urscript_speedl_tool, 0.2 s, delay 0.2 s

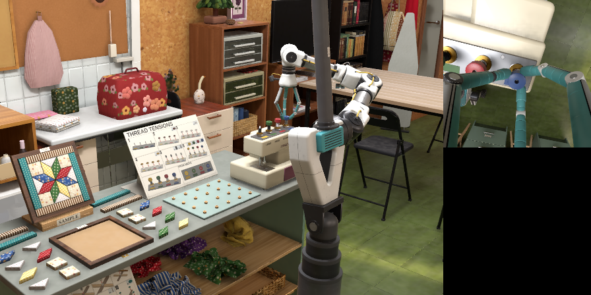R 302 676 2441, -1 100 0, 86 1 50, 20, tips 0 -16 199, 15 3 199, -11 14 199. Base. Camera 1717, 0 32 95, 100 -1 0

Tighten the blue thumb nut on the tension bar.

speedl(in_tool([0.000, 0.000, 0.000, 0.00, 0.00, 0.00]), a=5)
rq_move(218)
set_thumb([0.000, -0.012, 0.001])
set_index([0.009, 0.005, 0.002])
set_middle([-0.008, 0.006, 0.001])
set_base([0.000, 0.000, 0.00])
